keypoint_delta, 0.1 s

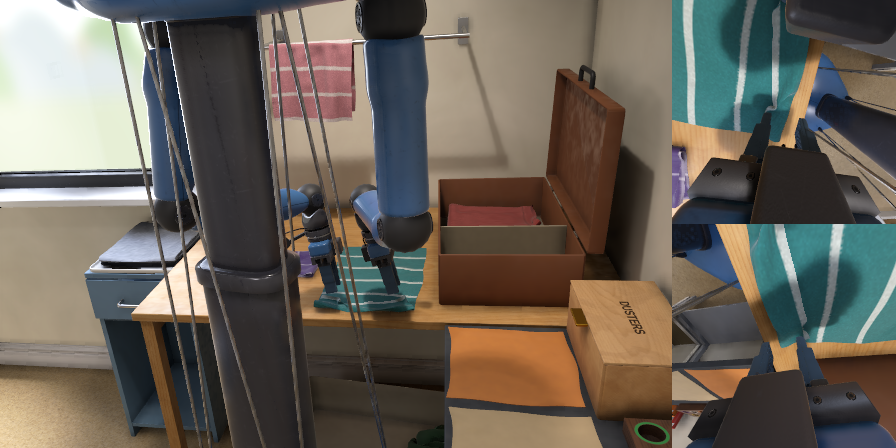R 87 688 1249, 23 96 -15, 16 11 98, 35. L -61 688 1274, 16 98 -13, -16 -11 -98, 36. Base. Camera 1516, -3 38 92, 100 8 0

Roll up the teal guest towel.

R497499479503507521503497521 L495500478506507524506496524 B500500500
